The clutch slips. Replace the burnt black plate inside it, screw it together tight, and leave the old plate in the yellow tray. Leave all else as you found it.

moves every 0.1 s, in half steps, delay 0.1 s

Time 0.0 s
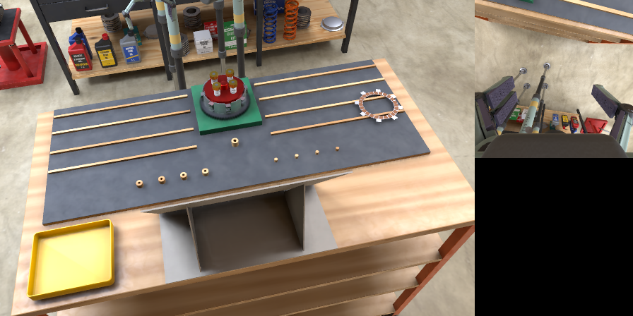C553 R427686524500600500407500462120e514647522

hold
B505499497
B516497488
B532494477
B545491467
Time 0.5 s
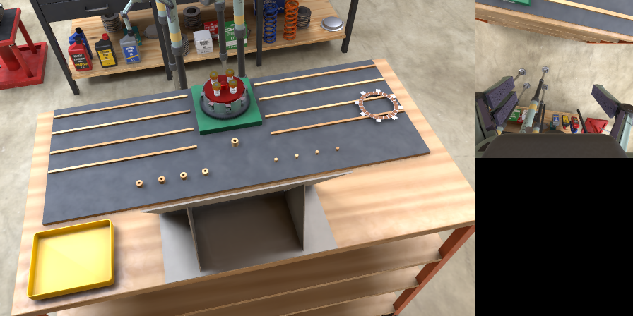C553 R424686519500600500406500465120e512647514

B555489461
B556489460
B553490462
B544491468
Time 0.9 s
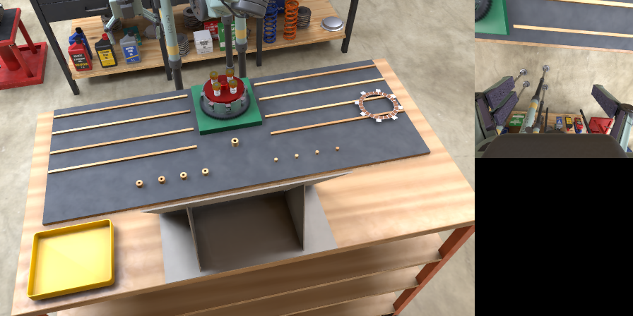C553 R414686499500600500403500476120e501647485

B532494476
B516497488
hold
hold
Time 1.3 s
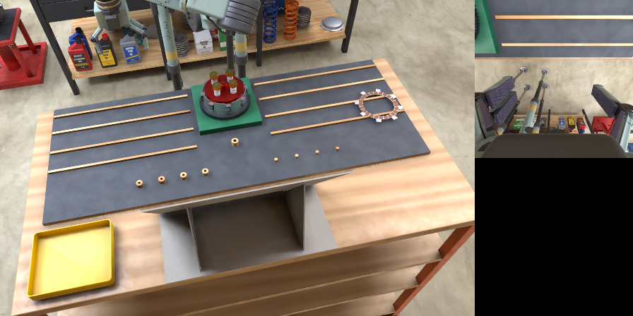C553 R410686492500600500402500480120e495647474

hold
hold
hold
hold
R518500496500504500460
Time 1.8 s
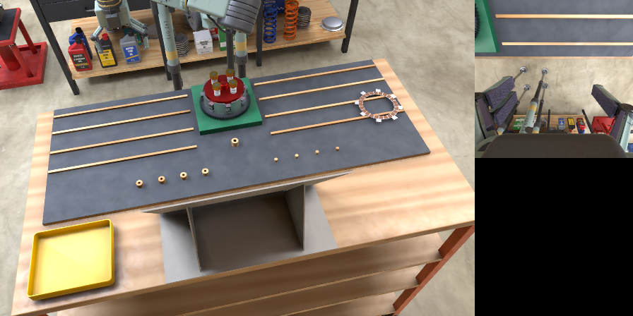C553 R410686492500600500402500480120e496647474

R540498493500510500460
R566498487500516500460
R586496484500522500460
R604496480500526500460e595542534
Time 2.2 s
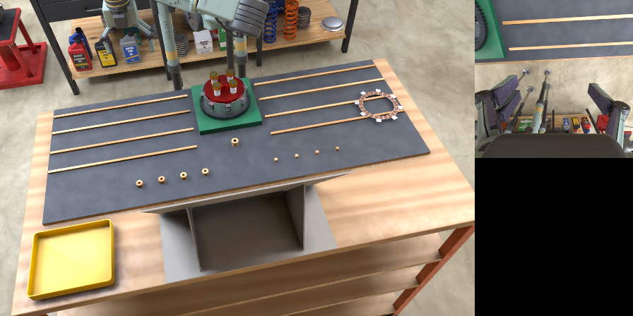C553 R420685490500600500401500489102e507654475

R616496478500530498460e611526562
R618496480500534498460e614506592
R620496478500536498460e614498614
R618496478500536498460e600494624
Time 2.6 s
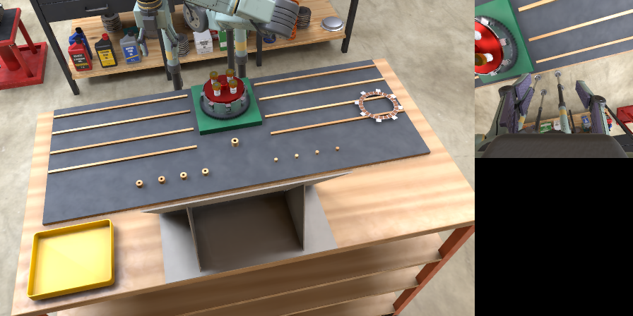C553 R444685486499600500401499512066e531658493

R616494478500532498500e585494630
R620494478500528498500e569490637
R618496478500526498500e551490631
R608496480500524498500e538506599
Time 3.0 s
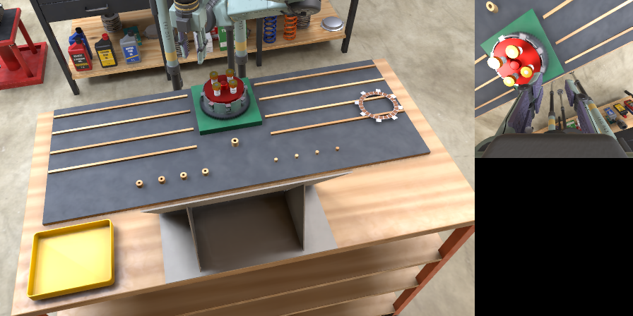C553 R469684482499600500406499533031e546657520

R590496482500520498500e524506575
R568498485500516498500e515508548
R546498491500510498500e510512524
R522500494e506510506
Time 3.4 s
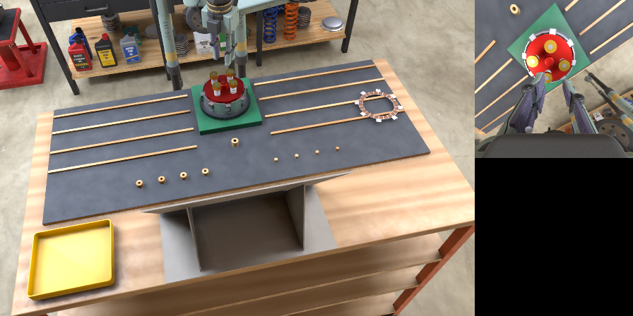C553 R485683479499600500411499545031e549659530

R508500498500502498500
hold
hold
R500514500
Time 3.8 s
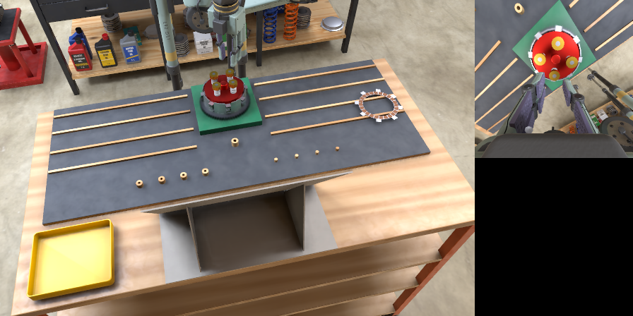C553 R488683478500600500412500547031e550660531

R500528500
R500538502e506504522
R498540504e503490534
R498532504e503494526
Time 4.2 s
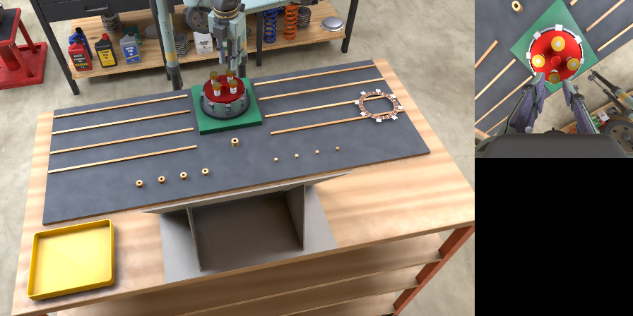C553 R488689479500600500412500547031e551661535

R500524502e506506512
R502520500e504508506
R500518500
R500516500
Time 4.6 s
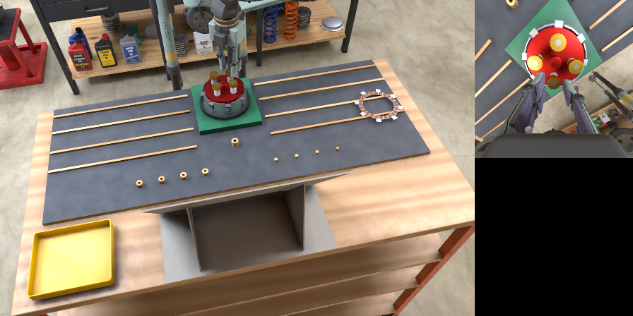C553 R488694479500600500412500547031e551661536

R500516500
R500510500
hold
hold
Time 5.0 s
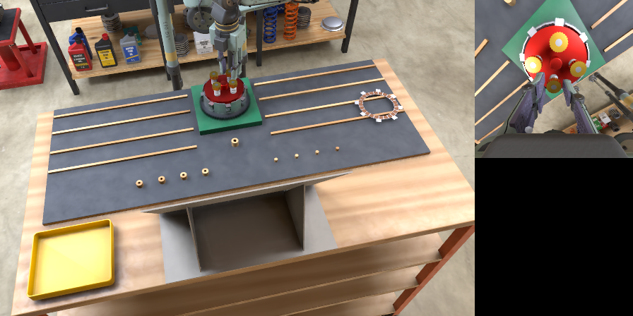C553 R488697479500600500412500547031e552663536

R500500500500500500481
hold
hold
hold
hold
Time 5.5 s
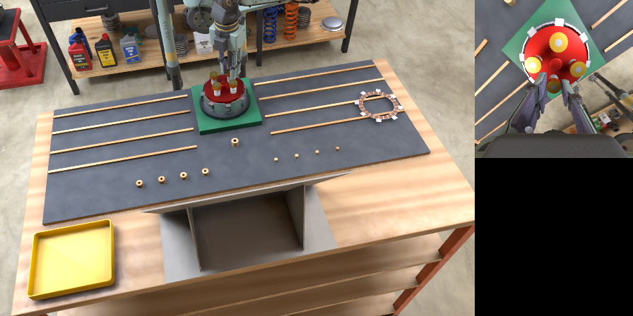C553 R488697479500600500412500547024e552663536

hold
hold
hold
hold
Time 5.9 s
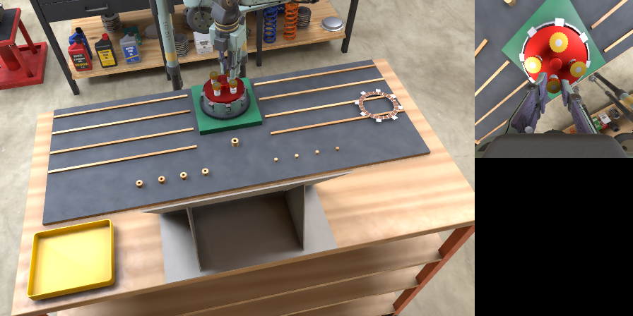C553 R488697479500600500412500547023e552663536

hold
R500500500500484500500
R500500500500464500500
R500500500498440500500e487460530
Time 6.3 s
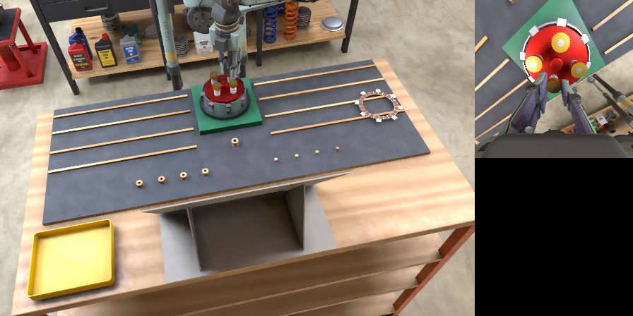C553 R488697479500600500408500540023e552663537

R500500500498418500500
R500500500500396500500e479446538
R500500500500384500500e488474516
R500500500500380500500e498496502
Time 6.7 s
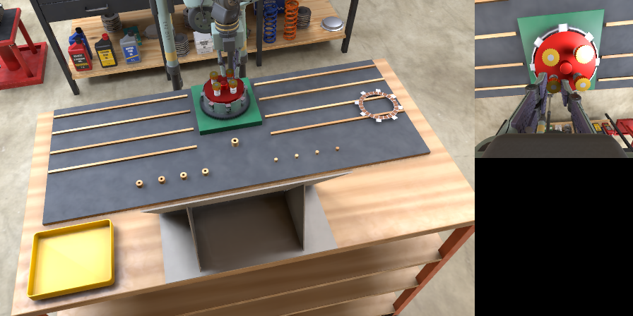C553 R488697479500600500402500478023e549653543

R500500500500378500500e500500500
R500500500500378500500e498494504
R500500500500376500500e500500498
R500500500500376500500e502504498
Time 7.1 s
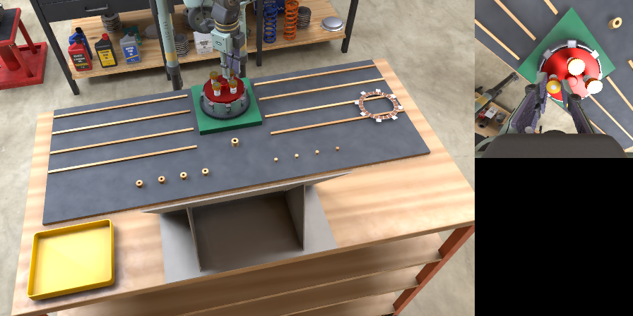C553 R488697479500600500465500406022e548652544

R498500500500378500500e500502498
R498500500500378500500e498496502
R498500500500376500500e500498500
R498500500500378500500e500500500
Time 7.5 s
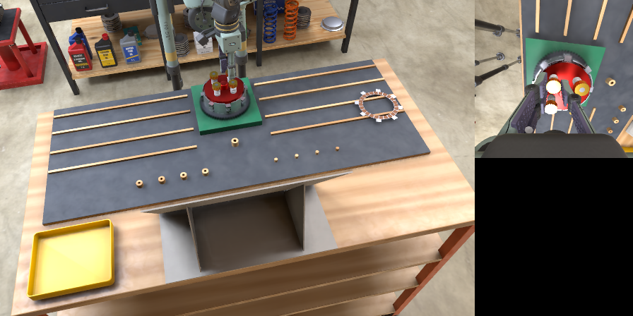C553 R488697479500600500540500409022e548652544

R498500500500378500500e502506496
R498500500500376500500e502504496
R498500500500374500500e502500498
R498500500500378500500e498496502
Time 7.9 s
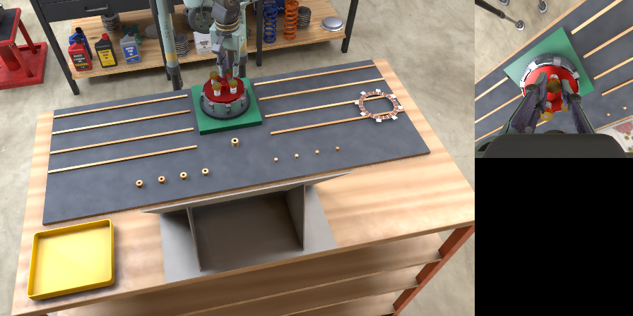C553 R488697479500600500599500485022e548653544

R498500498500378500500e502504498
R498500498500376500500e502504498
R498500498500376500500e500498500
R498500498500376500500e498494504
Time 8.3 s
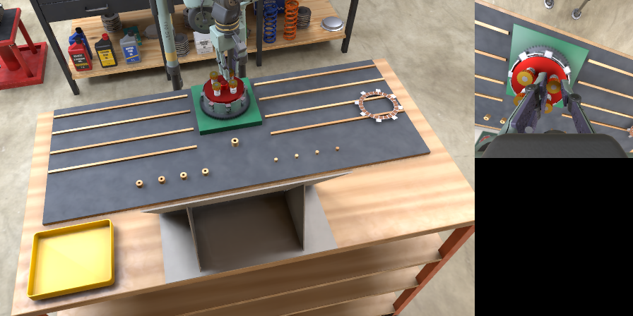C553 R488697479500600500574500567022e548653544

R498500498500378500500e498494504
R498500498500378500500e500500498
R498500498500384500510e502506494
R500500498500418500507e500502496
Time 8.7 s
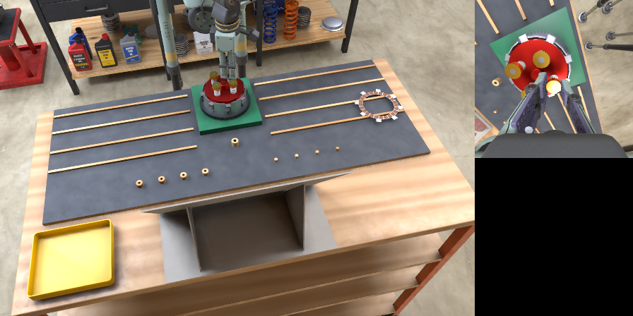C553 R488697479500600500507500600022e548652544

R500500498500468500500
R500500500500536500500
R500500500500592500500
R500500500500618500500e519554460
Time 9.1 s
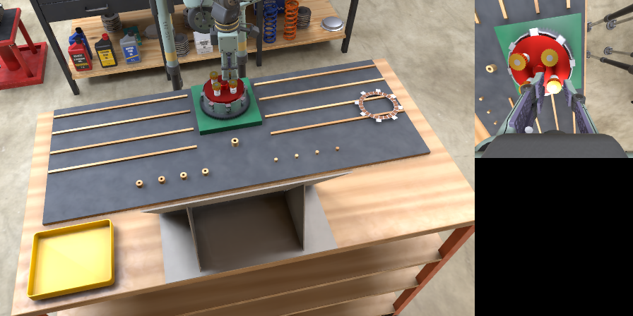C553 R488697479500600500513500599033e550658540

R500500500500624500500e508528478
R500500500500624500500e500500498
R500500500500622500500e498492504
R500500500500622500500e498496502
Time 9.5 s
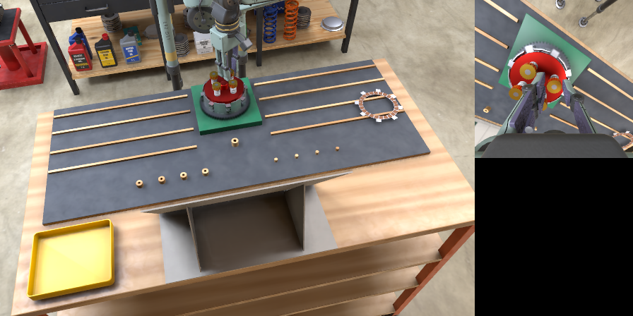C553 R488697479500600500585500552030e551661538

R500500500498624500500e500504498
R500500500498622500500e500506496
R500500500500626500500e502504496
R500500500500624500500e500502498
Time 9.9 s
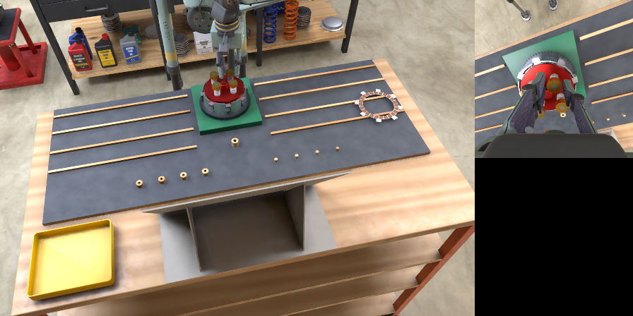C553 R488697479500600500594500465030e551661538

R500500500500622500500e500500500
R500500500500626500500e500500500
R500500500500626500500e498494504
R500500500500626500500e498494504
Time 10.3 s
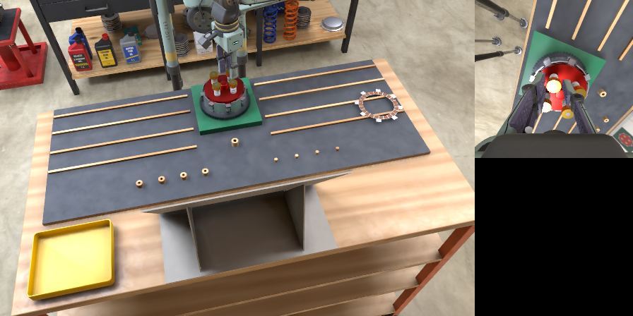C553 R488697479500600500533500406030e551661538

R500500500500626500500e500498502
R500500500500622500500e502502500
R500500500500622500500e502504498
R500500500500624500500e502506496
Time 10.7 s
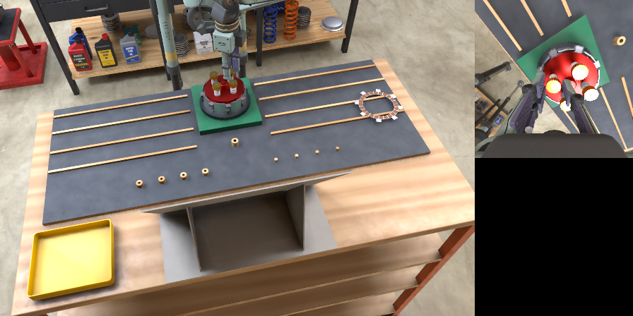C553 R488697479500600500447500415030e551661538

R500500500500624500500e500504496
R500500500500626500500e498496502
R500500500500622500500e498496502
R500500500500624500500e500502498
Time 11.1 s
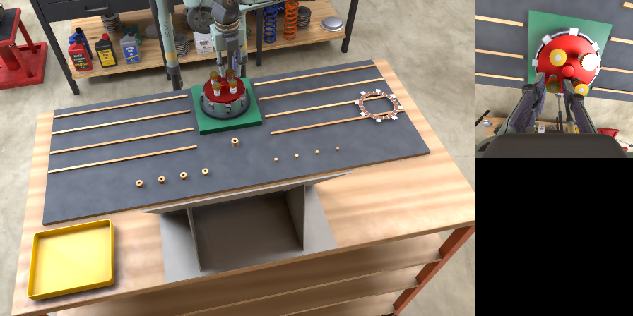C553 R488697479500600500403500478030e551662537

R500500500500616500482e504520484
R500500500500578500500
R500502500500530500500
R500500500500464500500e494472520
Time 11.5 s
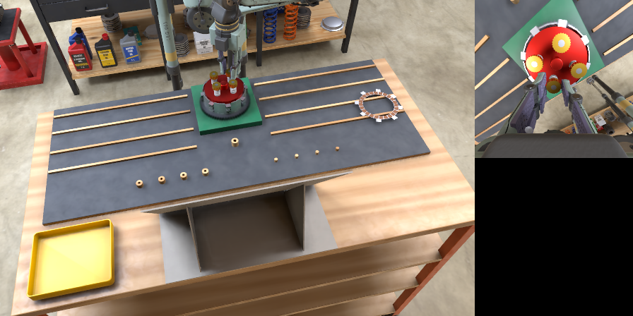C553 R488697479500600500410500544024e552665535

R500500500500408500500
R500500500500380500500e475420558
R500500500500378500500e479444540
R500500500500376500500e490476518
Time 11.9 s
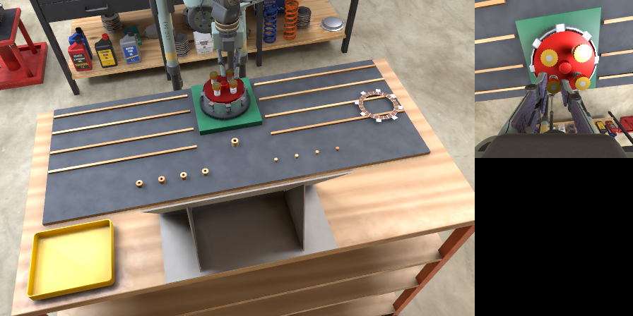C553 R488697479500600500402500482023e549655542

R500500500500376500500e498500498
R498500500500376500500e502504496
R498500500500376500500e500500498
R498500500500376500500e498496500
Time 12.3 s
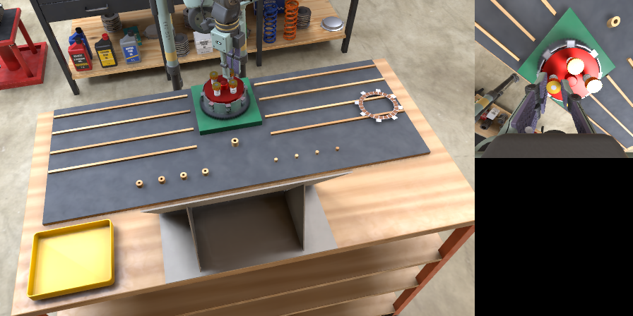C553 R488697479500600500462500407023e548653544

R498500500500376500500e500502496
R498500500500374500500e502504496
R498500500500376502500e498498500
R498500500500374502500e498494504
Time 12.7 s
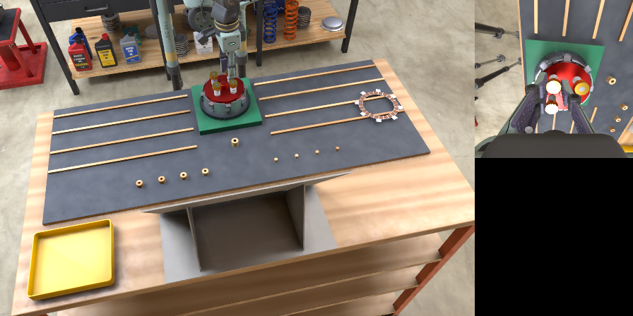C553 R488697479501600500539500408023e548653544

R498500498500376500500e502502498
R498500498500376500500e502504496
R498500498498374500500e500502500
R498500498498374500500e500498504
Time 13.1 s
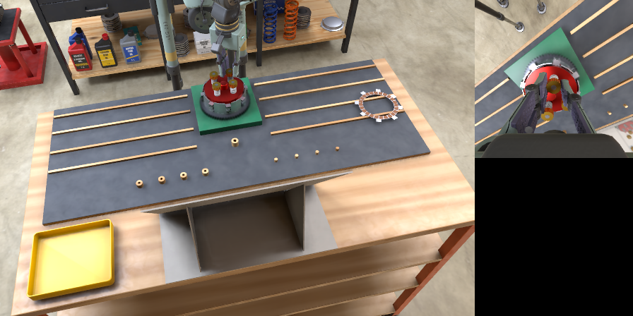C553 R488697479500600501596500472023e548652544

R498500498498376500500e500500500
R498500498498376500500e502502498
R498500498498378500500e502504498
R500500498500374500500e500502498
